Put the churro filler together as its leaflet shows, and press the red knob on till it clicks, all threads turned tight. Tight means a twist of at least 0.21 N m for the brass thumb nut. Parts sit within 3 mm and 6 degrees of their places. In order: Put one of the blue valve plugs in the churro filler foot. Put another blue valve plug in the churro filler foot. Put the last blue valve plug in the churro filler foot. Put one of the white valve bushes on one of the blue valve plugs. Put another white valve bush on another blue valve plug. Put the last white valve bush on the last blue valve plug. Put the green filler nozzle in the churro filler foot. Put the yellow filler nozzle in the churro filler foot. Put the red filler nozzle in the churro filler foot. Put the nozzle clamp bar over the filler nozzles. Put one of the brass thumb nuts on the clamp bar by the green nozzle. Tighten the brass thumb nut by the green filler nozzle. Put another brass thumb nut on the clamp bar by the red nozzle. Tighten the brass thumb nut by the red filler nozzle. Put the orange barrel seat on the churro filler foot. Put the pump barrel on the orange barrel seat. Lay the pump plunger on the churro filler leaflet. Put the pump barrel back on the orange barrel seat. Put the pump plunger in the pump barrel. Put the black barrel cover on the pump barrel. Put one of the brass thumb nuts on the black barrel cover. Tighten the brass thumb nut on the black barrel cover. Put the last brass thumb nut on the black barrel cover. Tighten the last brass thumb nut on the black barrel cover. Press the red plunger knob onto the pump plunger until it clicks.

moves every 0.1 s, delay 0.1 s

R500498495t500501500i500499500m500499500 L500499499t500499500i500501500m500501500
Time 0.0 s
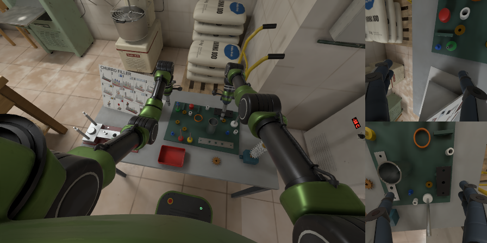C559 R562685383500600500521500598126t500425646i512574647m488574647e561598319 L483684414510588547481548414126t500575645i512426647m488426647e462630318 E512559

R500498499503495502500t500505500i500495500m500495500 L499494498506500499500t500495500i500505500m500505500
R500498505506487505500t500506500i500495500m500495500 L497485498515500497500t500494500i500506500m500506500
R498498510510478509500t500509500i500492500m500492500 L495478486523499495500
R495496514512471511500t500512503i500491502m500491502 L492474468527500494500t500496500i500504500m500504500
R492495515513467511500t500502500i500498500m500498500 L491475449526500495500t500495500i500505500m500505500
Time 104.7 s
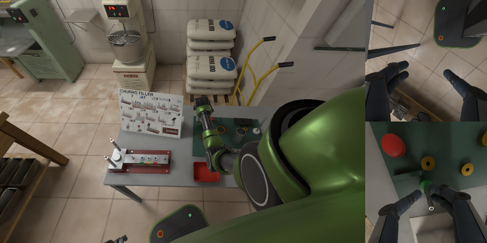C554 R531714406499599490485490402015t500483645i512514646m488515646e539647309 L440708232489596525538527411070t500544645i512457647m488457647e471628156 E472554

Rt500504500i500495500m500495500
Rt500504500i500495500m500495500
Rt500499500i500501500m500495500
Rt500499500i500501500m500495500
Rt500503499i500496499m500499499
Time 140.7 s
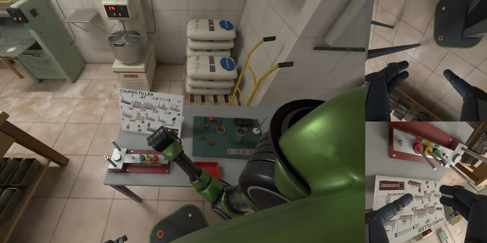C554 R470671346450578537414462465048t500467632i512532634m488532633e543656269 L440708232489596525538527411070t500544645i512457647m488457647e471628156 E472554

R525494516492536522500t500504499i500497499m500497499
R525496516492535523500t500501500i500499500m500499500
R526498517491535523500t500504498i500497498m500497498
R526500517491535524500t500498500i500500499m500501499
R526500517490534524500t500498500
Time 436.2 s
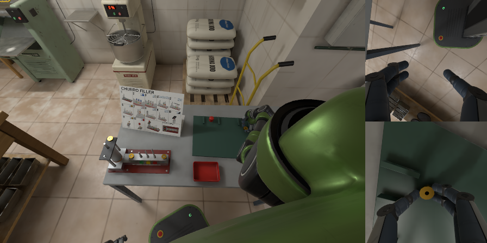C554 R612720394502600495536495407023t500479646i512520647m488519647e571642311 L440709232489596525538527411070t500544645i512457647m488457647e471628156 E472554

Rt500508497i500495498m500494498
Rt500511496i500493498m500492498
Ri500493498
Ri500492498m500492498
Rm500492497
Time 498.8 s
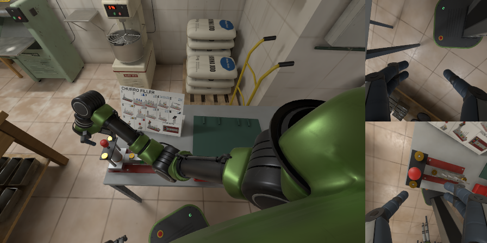C554 R413649333507600504594492532074t500454646i512545646m488545646e490633299 L440709232490596525538527411070t500544645i512457647m488457647e472628156 E472554

R534488489496501505500
R525493493498501504500
R516496496
hold
R504499498
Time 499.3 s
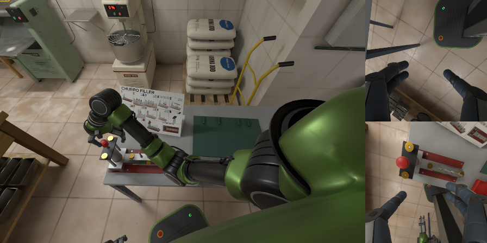C554 R424645330500600500595500531079t500451645i512547646m488547647e499640298 L440709232489596525538527411070t500544645i512457647m488457647e472628156 E472554

hold
hold
hold
hold
hold
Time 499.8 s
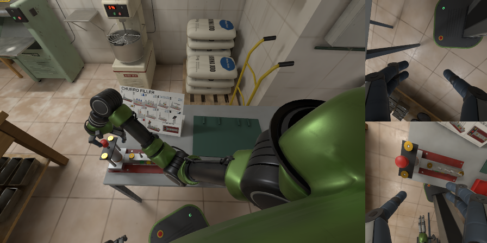C554 R424645329501600500595499531079t500451645i512547646m488547647e499640297 L440709232489596525538527411070t500544645i512457647m488457647e472628156 E472554

hold
hold
hold
hold
hold
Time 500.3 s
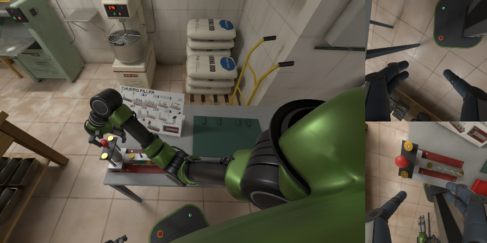C554 R424645329501600500595499531079t500451645i512547646m488547647e499640297 L440709232489596525538527411070t500544645i512457647m488457647e472628156 E472554

done
